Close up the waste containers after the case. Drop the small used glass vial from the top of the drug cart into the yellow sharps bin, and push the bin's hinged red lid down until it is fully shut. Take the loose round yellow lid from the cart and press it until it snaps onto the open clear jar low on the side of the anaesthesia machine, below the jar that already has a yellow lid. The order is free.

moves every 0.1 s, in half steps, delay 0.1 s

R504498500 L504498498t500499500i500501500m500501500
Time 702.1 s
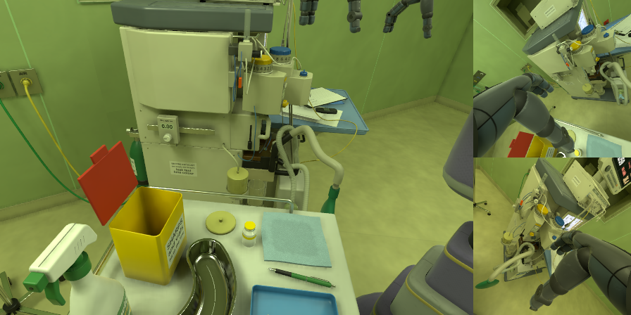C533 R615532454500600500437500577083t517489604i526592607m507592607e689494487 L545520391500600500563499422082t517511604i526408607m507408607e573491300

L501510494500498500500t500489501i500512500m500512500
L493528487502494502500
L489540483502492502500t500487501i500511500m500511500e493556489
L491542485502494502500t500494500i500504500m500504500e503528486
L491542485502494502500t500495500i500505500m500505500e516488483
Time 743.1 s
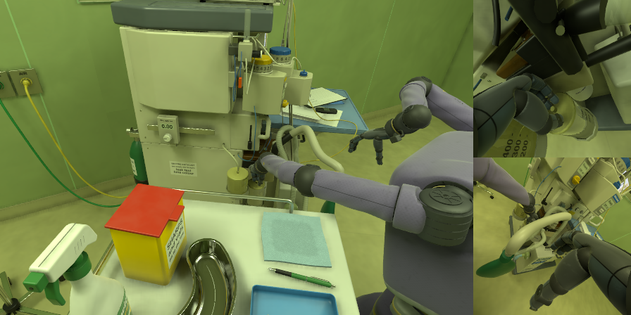C533 R615630454500600500437500577083t517489604i526592607m507592607e670588501 L532699501500600500535500406020t517478605i526442606m507442606e560627413

Li500494501m500494501
Lm500493501
hold
L504490502i500494501m500493501
L506474503t499506501m500492501
L510452501t499505501i500494501
L522424496t500499500m500499500
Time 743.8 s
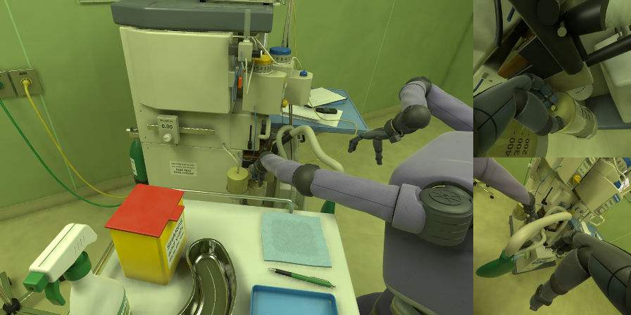C533 R615631454500600500437500577083t517489604i526592607m507592607e670588501 L532696500500600499536499407030t516484606i526438607m507438607e558624411

L537412485t500497500i500497500m500501500
L545418464t501496500i500499500m500503500e466420457
L547426444i500502500e467420445
L542424437i500503500
L531416441
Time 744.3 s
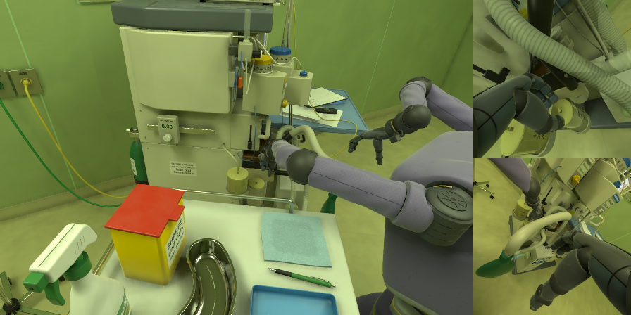C533 R615630454500600500437500577083t517489604i526592607m507592607e670588501 L542675490500600501536501407025t517480606i526439607m507439607e549604398

L519412447
L510412457e490454453
L505424468e495464463
L504444478e498476474
L503468488e499490486
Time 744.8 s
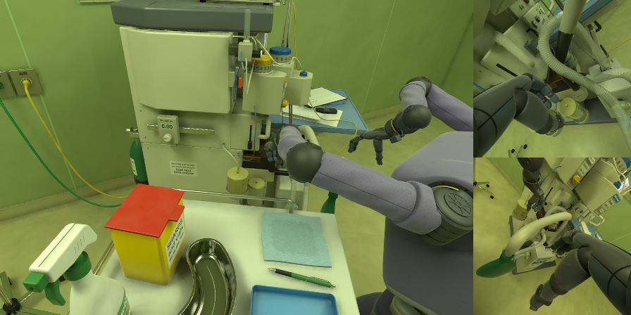C533 R615630454500600500437500577083t517489604i526592607m507592607e670588501 L544656480500600500536501407024t517480606i526440607m507440607e546592385

L505488494e500498498
L502498498e501500506
hold
L502496500502500500500
hold
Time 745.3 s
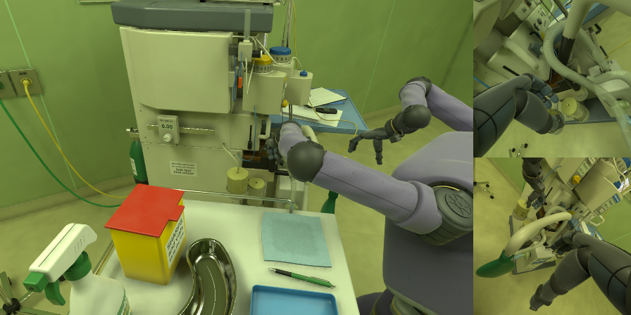C533 R615630454500600500437500577083t517489604i526592607m507592607e670588501 L544654480500600501536501407024t517480606i526440607m507440607e546591384

hold
hold
hold
hold
L502498500
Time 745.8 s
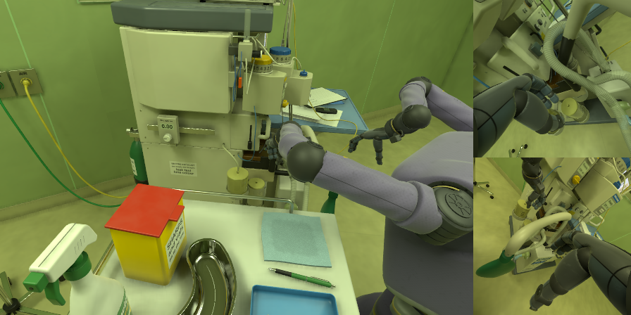C533 R615631454500600500437500577083t517489604i526592607m507592607e670588501 L544654480500600501536501407024t517480606i526440607m507440607e546592384

hold
L502498500
hold
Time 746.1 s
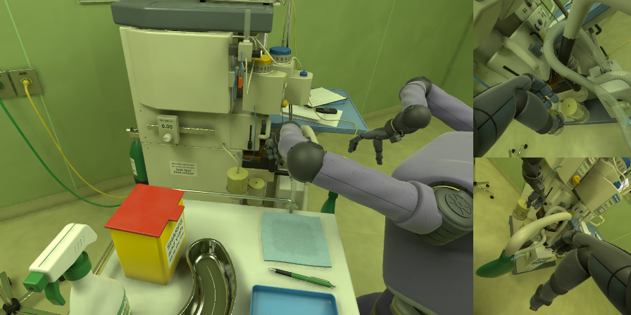C533 R615631454500600500437500577083t517489604i526592607m507592607e670588501 L544655480500600501536501407024t517480606i526440607m507440607e546592384

hold
hold
hold
hold
hold
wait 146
done
